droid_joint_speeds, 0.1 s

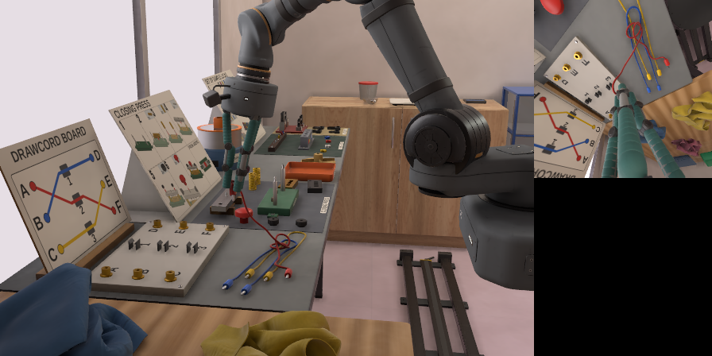R joints -26 54 24 96 -7 64 34, 574 -80 154, 16 7 -98, -98 -9 -17, 15. Torso joints 700. Base. Camera 297 1024 457, 18 -95 -25, -98 -19 0

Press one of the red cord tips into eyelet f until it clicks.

[-0.22, 0.06, -0.05, 0.03, -0.25, -0.62, 0.20, 1.00, 0.000, 0.000, 0.000, 0.00]
